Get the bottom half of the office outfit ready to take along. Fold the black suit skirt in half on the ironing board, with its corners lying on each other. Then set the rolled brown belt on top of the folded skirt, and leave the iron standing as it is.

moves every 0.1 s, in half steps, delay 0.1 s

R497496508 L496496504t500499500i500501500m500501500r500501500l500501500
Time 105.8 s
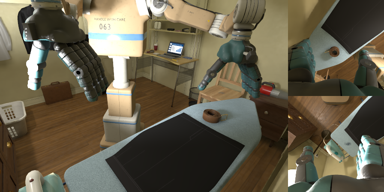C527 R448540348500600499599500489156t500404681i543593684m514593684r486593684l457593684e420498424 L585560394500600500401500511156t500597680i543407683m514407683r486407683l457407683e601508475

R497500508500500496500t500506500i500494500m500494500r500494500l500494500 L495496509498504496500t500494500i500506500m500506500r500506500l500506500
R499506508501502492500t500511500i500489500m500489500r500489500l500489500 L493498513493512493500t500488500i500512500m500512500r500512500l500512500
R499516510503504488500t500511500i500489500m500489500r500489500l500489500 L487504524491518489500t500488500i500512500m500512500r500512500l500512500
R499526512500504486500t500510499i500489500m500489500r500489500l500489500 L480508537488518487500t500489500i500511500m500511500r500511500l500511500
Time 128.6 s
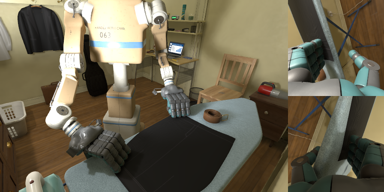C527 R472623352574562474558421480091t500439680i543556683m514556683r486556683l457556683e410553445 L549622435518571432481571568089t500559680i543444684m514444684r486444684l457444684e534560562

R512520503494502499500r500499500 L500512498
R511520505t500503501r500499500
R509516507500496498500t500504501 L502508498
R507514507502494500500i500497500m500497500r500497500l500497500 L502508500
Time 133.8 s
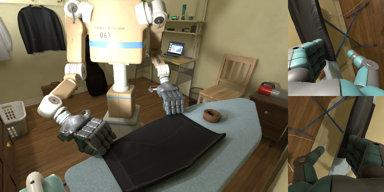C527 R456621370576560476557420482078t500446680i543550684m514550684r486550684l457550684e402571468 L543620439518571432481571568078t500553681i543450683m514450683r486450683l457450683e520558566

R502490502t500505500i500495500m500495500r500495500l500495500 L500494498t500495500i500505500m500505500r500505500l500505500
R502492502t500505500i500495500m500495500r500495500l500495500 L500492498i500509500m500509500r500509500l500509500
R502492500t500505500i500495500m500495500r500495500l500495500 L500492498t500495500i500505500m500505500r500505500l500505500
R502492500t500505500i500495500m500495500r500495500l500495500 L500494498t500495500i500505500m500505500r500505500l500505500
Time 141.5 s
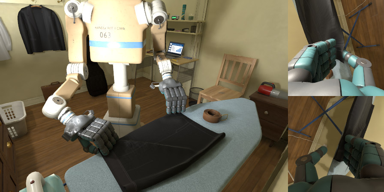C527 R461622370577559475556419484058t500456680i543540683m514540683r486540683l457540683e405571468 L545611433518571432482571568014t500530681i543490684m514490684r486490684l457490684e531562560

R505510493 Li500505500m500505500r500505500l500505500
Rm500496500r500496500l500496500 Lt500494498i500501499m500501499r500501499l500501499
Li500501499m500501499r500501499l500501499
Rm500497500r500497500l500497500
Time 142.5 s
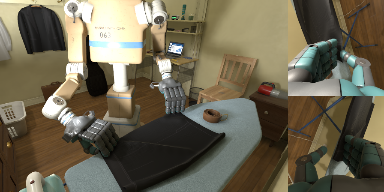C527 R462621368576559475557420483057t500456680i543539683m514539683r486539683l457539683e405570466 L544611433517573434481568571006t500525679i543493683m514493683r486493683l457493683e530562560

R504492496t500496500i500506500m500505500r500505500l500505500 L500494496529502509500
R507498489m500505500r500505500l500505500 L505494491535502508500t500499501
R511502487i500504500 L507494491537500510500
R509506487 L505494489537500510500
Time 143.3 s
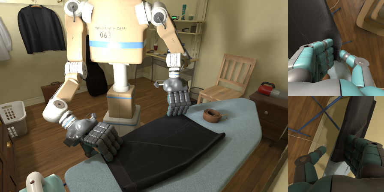C527 R465623364576560475557420483068t500452680i543546684m514546684r486546684l457546684e406567461 L545611430506597476475525594017t500523680i543480684m514480684r486480684l457480684e568565524

R493512511 L505502491531500508500
R490510515 L505498493519500506500
R486508522i500497499m500497499r500497499l500497499 L504496498
R483508526i500495499m500495499r500495499l500495499 L502498498
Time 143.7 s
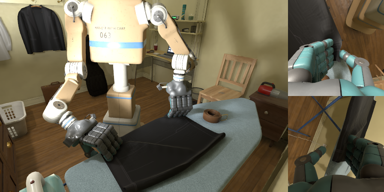C527 R464623365577559475556419483071t500452680i543549684m514549684r486549684l457549684e405568463 L546612429501600494474506596017t500523681i543481684m514481684r486481684l457481684e575564508

R481508526 L502498498t500495500i500505500m500505500r500505500l500505500
R481508526i500494500m500494500r500494500l500494500 L502498496
R481508524i500494500m500494500l500494500 L502498496t500495500i500505500m500505500r500505500l500505500
R482508520i500493500m500493500r500494500l500493500 L501498494t500499500i500506500m500506500r500506500l500506500
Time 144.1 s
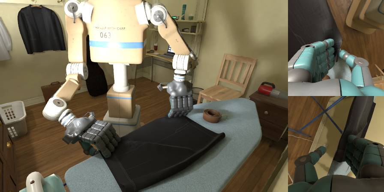C527 R462623368576559475557419483070t500452680i543548683m514548683r486548683l457548683e405571467 L546612428501600494474506596013t500522681i543483684m514483684r486483684l457483684e575564507

R484508518r500493499 Li500506500m500506500r500506500l500506500
R489508511 L502498496i500506500m500506500r500506500l500506500
R495508507i500496499m500493499l500493499 L500498496i500506500m500506500r500506500l500506500
R500508500i500498500r500493499 Li500506500m500506500r500506500l500506500
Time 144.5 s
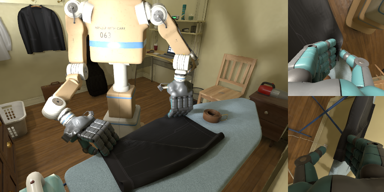C527 R460623370577559475557419483069t500452680i543546684m514546684r486546684l457546684e404572469 L546612427501600495474505596009t500525682i543490684m514490684r486490684l457490684e575564506

R505508493i500499500 L500498498i500506500m500506500r500506500l500506500
R507510489 L500496498t500488495i500503498m500503498r500503498l500503498
R511510487 Lt500478491i500507496m500507496r500507496l500507496
R512510484m500495500 L500494498t500469487i500510495m500510495r500510495l500510495
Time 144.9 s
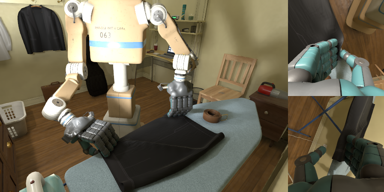C527 R461623369577559475556419484067t500452680i543545683m514545683r486545683l457545683e404570467 L546611427501600494474506596006t500526682i543494684m514494684r486494684l457494684e575564505

R513510486504502504500 L502490496t500470487
R513510486 L501488494t500473488
R509510491i500502501m500496500r500496500l500496500 L500490502t500478490i500506497m500506497r500506497l500506497
L498492504t500483493i500504498m500504498r500504498l500504498
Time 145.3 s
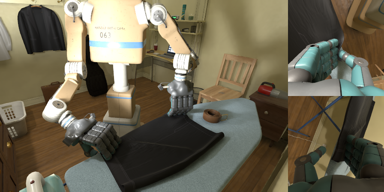C527 R463623365577558475556419483066t500452680i543544683m514544683r486544683l457544683e405568463 L547611426501600494474506596000t500520680i543497682m514497682r486497682l457497682e576563505

R502510502 Lt500487495i500502499m500502499r500502499l500502499
hold
Ri500502501m500497500r500497500l500496500
Rl500497500
hold
Ri500503501
hold
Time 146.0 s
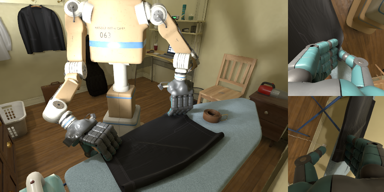C527 R464623365577558475556419483067t500452680i543545683m514545683r486545683l457545683e405568462 L547610427501600494474506596000t500520680i543496682m514496682r486496682l457496682e577563505

hold
R499500506m500497500r500497500
R497484508502498504500i500502501l500497500
R495478513503496506500t500502500i500499500m500498500r500498500l500498500
R496478515503498508500t500508499i500497500m500497500r500497500l500497500
R498482514503500510500t500505500i500496500m500495500r500495500l500495500
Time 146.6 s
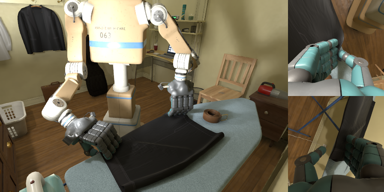C527 R464621365576560476558420483066t500452680i543544684m514544684r486544684l457544684e406568463 L547610426501600494474506596000t500520680i543496682m514496682r486496682l457496682e577563505

R499484510505500511500t500501500i500499500m500499500r500499500l500499500
R503484506506498513500t500506499i500496499m500496499r500496499l500496499
R506484501504498514500t500502500i500497500m500497500r500497500l500497500
R506482501503500512500t500504500i500498500m500498500r500498500l500498500
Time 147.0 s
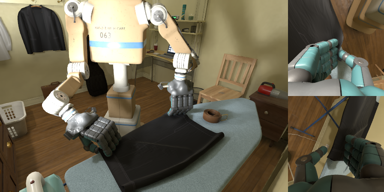C527 R464618367571567478564426481059t500456680i543541683m514541683r486541683l457541683e408569464 L547610427501600494474506596000t500520680i543496682m514496682r486496682l457496682e577563505

R504476502503500510500t500513497i500494499m500494499r500494499l500494499
R502472502503500510500t500501500i500499500m500499500r500499500l500499500
R502470500503500510500t500509498i500495499m500495499r500495499l500495499
R502470500503500508500t500498502i500501501m500501501r500501501l500501501
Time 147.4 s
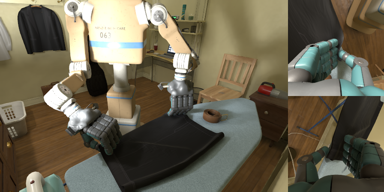C527 R465614367565573480570432479047t500463679i543536683m514536683r486536683l457536683e412567463 L547610426501600494474506596000t500520680i543496682m514496682r486496682l457496682e577563505

R500472502501500506500
R500476502500500504500t500499502i500501501m500501501r500501501l500501501
R500480500500500504500t500503500i500498500m500498500r500498500l500498500
R500486500500500504500t500503500i500495500m500495500r500495500l500495500
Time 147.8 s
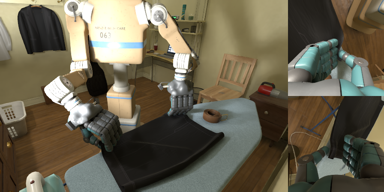C527 R465609367561577481573436478048t500462680i543537684m514537684r486537684l457537684e414566462 L547610426501600494474506596000t500520680i543496682m514496682r486496682l457496682e577563505

R498494500502500504500t500507498i500496499m500496499r500496499l500496499
Rt500502500i500498500m500498500r500498500l500498500
R496500500500500502500i500499500m500499500r500499500l500499500
Rt500507499i500497500m500497500r500497500l500497500
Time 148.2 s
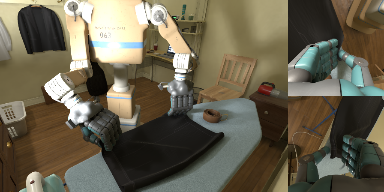C527 R465608366559579482575438477042t500466680i543533683m514533683r486533683l457533683e414565460 L547610426501600494474506596000t500520680i543496682m514496682r486496682l457496682e577563505

R496500502t500501500i500498500m500498500r500498500l500498500
R494500503t500504500i500495500m500495500r500495500l500495500
R494502501t500503501i500495500m500495500r500495500l500495500
R494500501i500490500m500490500r500490500l500490500
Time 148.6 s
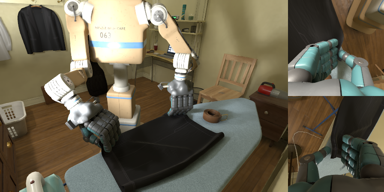C527 R465608366559579482575439477036t500468680i543531683m514531683r486531683l457531683e414565460 L547610426501600494474506596000t500520680i543496682m514496682r486496682l457496682e577563505

R494500503t500504500i500495500m500495500r500495500l500495500
R496500502t500499500i500495500m500495500r500495500l500495500
R496500502i500495500m500495500r500495500l500495500
R494500503
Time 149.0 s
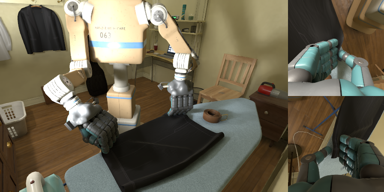C527 R464609366559579482575439477026t500471680i543523683m514523683r486523683l457523683e414565460 L547610426501600494474506596000t500520680i543496682m514496682r486496682l457496682e577563505

R494500503i500495500m500495500r500495500l500495500
R494500505i500495500m500495500r500495500l500495500
R494500505i500495500m500495500r500495500l500495500
R494500505i500495500m500495500r500495500l500495500
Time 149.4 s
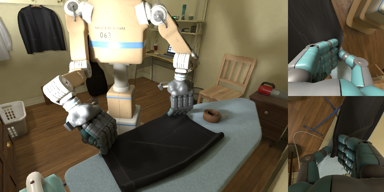C527 R463610366559579482575439477023t500469680i543518683m514518683r486518683l457518683e413565460 L547610426501600494474506596000t500520680i543496682m514496682r486496682l457496682e577563505

Ri500495500m500495500r500495500l500495500
Ri500495500m500495500r500495500l500495500
R498494502i500495500m500495500r500495500l500495500
R498492502i500495500m500495500r500495500l500495500
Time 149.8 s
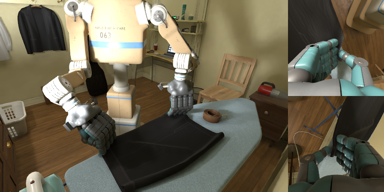C527 R463610366559579482575439477017t500469680i543512683m514512683r486512683l457512683e413565460 L547610426501600494474506596000t500520680i543496682m514496682r486496682l457496682e577563505

R500488502i500495500m500495500r500495500l500495500
R500486500i500495500m500495500r500495500l500495500
R502484500t500502500i500499500m500499500r500499500l500499500
R500486500t500512497i500496498m500496498r500496498l500496498
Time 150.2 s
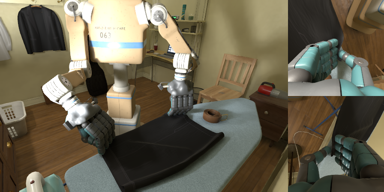C527 R463609366559579482575439477012t500469680i543506683m514506683r486506683l457506683e413565460 L547610426501600494474506596000t500520680i543496682m514496682r486496682l457496682e577563505

Rt500521493i500493497m500493497r500493497l500493497
Rt500525491i500491496m500491496r500491496l500491496
Ri500492497m500492497r500492497l500492497
Ri500492497m500492497r500492497l500492497
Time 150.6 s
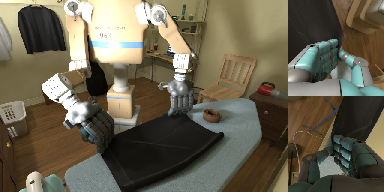C527 R463608365559579482575439477000t500477678i543503682m514503682r486503682l457503682e413565460 L547610426501600494474506596000t500520680i543496682m514496682r486496682l457496682e577563505

Rt500519493
hold
R496498504t500519492m500492496r500492496
Rt500520492i500492496l500492496
hold
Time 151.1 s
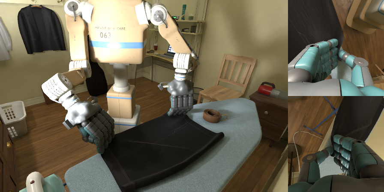C527 R463608365559579482575438477000t500477679i543502682m514502682r486502682l457502682e413565460 L547610426501600494474506596000t500520680i543496682m514496682r486496682l457496682e577563505

R496496502
hold
R498494502 L498494502
R500486500504498500500 L500484500502498500500
R502474498506498499500 L502466498502498498500
R505452491 L503440494502498498500
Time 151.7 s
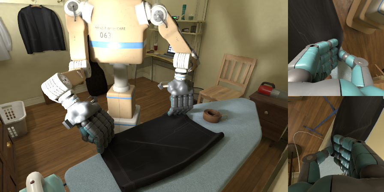C527 R463607366559579483575439477000t500478678i543502682m514502682r486502682l457502682e413564459 L547609426501600495474505596000t500520680i543496682m514496682r486496682l457496682e577562504

R507436489502502502500 L507420493500496498500
R511426489500502504500 L509410493500496498500t500486495
R511428491500502504500 L507410493502496498500t500484493i500504498m500504498r500504498l500504498
R509428491500504504500 L507408491t500481493i500505498m500505498r500505498l500505498
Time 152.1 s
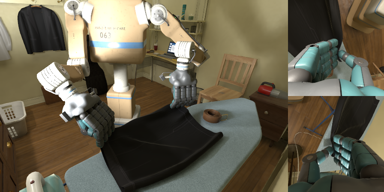C527 R465595363558580484576440475000t500478678i543502682m514502682r486502682l457502682e413560454 L548594424503600495471506596000t500520680i543496682m514496682r486496682l457496682e589550496

R509428489500504504500 L507408491502496500500t500479491i500507497m500507497r500507497l500507497
R509428491501504506500 L505408493502496500500t500477490
R507428491499504506500 L505408493502496500500t500475488i500509496m500509496r500509496l500508496
R507428493498504504500 L507408495502496498500
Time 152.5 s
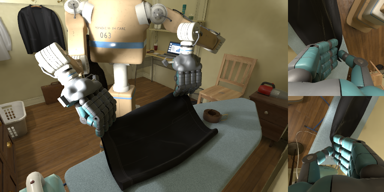C527 R467581360555582483577443472000t500478678i543502682m514502682r486502682l457502682e416555448 L550575422504600496469505595000t500520680i543496682m514496682r486496682l457496682e601527485

R507426493500504504500 L506408495
R505426493500504504500 L506408495500498500500
R503428494500504504500 L506408495500496500500
R505428493500504504500 L506406497502496498500
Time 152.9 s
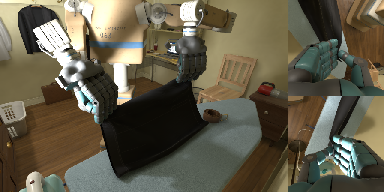C527 R469566358551584481578446469000t500478678i543502682m514502682r486502682l457502682e417548443 L551557421505600497467505594000t500519680i543496682m514496682r486496682l457496682e606499481

R505428493498504504500 L506408497
R506428495500504504500 L508408497502496500500
R506430497500504504500 L506414499
R504446498500504504500 L504436504500496498500
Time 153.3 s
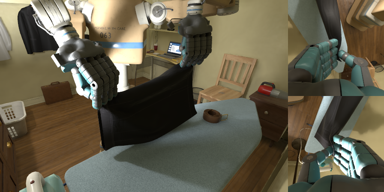C527 R471551356548585480579448467000t500478678i543502682m514502682r486502682l457502682e418539436 L552538419506600498464504593000t500519680i543496682m514496682r486496682l457496682e605480480

R500468500 L505462506
R498484502 L503482506
L503492506502500500500t500480491i500506497m500506497r500506497l500506497
Lt500485494i500504498m500504498r500504498l500504498
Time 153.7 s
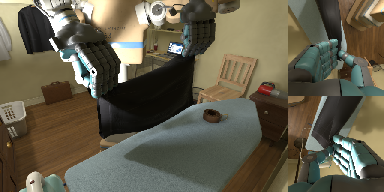C527 R472544355546586480579450465000t500478678i543502682m514502682r486502682l457502682e419534433 L553529418507600498462504592000t500519680i543496682m514496682r486496682l457496682e604478478

Lt500488496i500503499m500503499r500503499l500503499
hold
hold
hold
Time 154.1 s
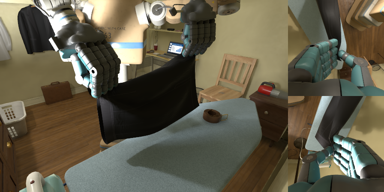C527 R472544355546586480579450465000t500478678i543502682m514502682r486502682l457502682e418534433 L553529418507600499462504592000t500520680i543495683m514495683r486495683l457495683e604480477

hold
hold
hold
hold
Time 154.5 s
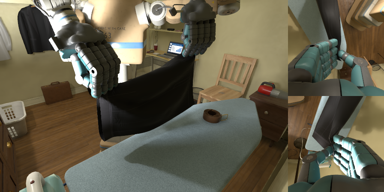C527 R472544355546586480579450465000t500478678i543502682m514502682r486502682l457502682e418534433 L553529418507600499462504593000t500519680i543495683m514495683r486495683l457495683e604480477

hold
hold
hold
R496496502500500502500
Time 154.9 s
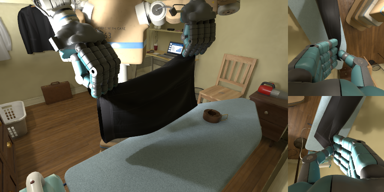C527 R472544355546586480579450465000t500478678i543502682m514502682r486502682l457502682e418534433 L553529418507600499462504593000t500519680i543495683m514495683r486495683l457495683e604480477

hold
hold
hold
hold
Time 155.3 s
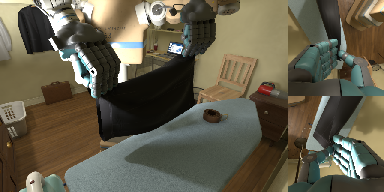C527 R472544355545587480579450465000t500478678i543502682m514502682r486502682l457502682e419533433 L553529418507600499462504593000t500519680i543495683m514495683r486495683l457495683e604480477

hold
hold
hold
hold
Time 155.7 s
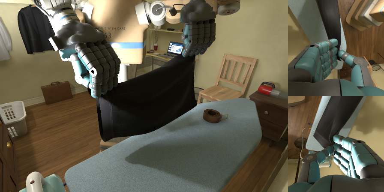C527 R471544355545587480579450465000t500478678i543502682m514502682r486502682l457502682e419533433 L553529418507600499462504593000t500519680i543495683m514495683r486495683l457495683e604480477

hold
hold
hold
hold
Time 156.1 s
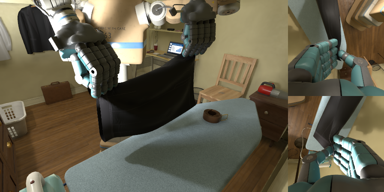C527 R471544355545587480579450465000t500478678i543502682m514502682r486502682l457502682e419533433 L553529418507600499462504593000t500519680i543495683m514495683r486495683l457495683e604480477

hold
hold
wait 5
R491498509498500496500 L493496513502500500500
R482498516495500493500 L482496522504500502500
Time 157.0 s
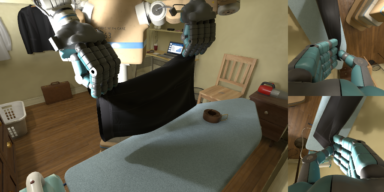C527 R471544355545587480579450465000t500478678i543502682m514502682r486502682l457502682e419533433 L553529418507600499462504593000t500519680i543495683m514495683r486495683l457495683e604480477

R467500526495500491500 L464498536504500504500
R456502533497500490500 L451502548503500506500
R452512538497500494500 L446510553503500506500
R454522536498500496500 L445518551505500506500t500486494i500505498m500505498r500505498l500505498
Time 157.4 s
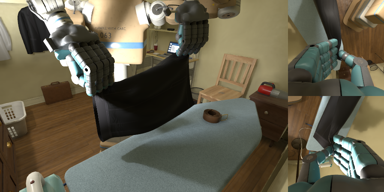C527 R466544359551583477576444466000t500478678i543502682m514502682r486502682l457502682e414541437 L546529424505600501462500593000t500519680i543495683m514495683r486495683l457495683e604483475

R461538529 L452532540505500507500i500504498l500504498
R468552520 L463546528503500508500i500505498l500505498
R481562508502498504500 L478554517503500506500t500483493i500506498m500506498r500506498l500506498
R492564499503500506500 L492554503502500504500t500481491i500507497m500507497r500507497l500507497
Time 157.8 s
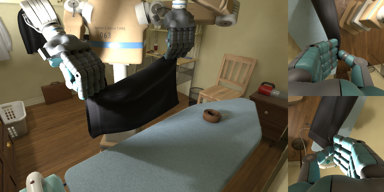C527 R458551365552582476575442467000t500478678i543502682m514502682r486502682l457502682e410551444 L536535432501600503462497592000t500519680i543495683m514495683r486495683l457495683e603495470

R508552485503500506500 L510544481500500502500t500479491i500508497m500508497r500508497l500508497
R519538474503500506500 L528530463496500500500t500477489i500508496m500508496r500508496l500508496
R530516462 L543514451494500499500t500475488i500509496m500509496r500509496l500509496
R535502458500500504500 L550502444493500495500
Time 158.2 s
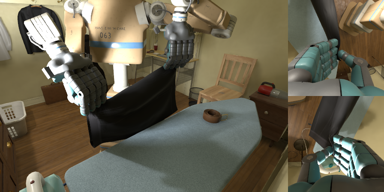C527 R458564363550584478577446466000t500478678i543502682m514502682r486502682l457502682e412552445 L536546429498600504462495592000t500519680i543495683m514495683r486495683l457496683e602508470

R537494455500500504500 L550496442493500495500
R535494456500502504500 L548494444493500495500
R533496456500502504500 L546496446491500495500
R533498458 L544500449
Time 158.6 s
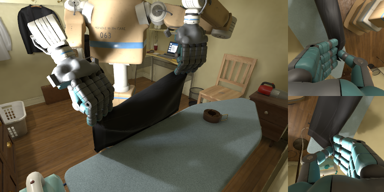C527 R467566352547586480579449465000t500478678i543502682m514502682r486502682l457502682e416543439 L548548415500600500462500592000t500519680i543496683m514496683r486496683l457496683e602509471

R532502460496502498500 L543508451494500497500
R530508460491502493500 L543514451494500497500
R530514460491504491500 L543520451494502497500
R528520463491504489500 L541526453494502497500
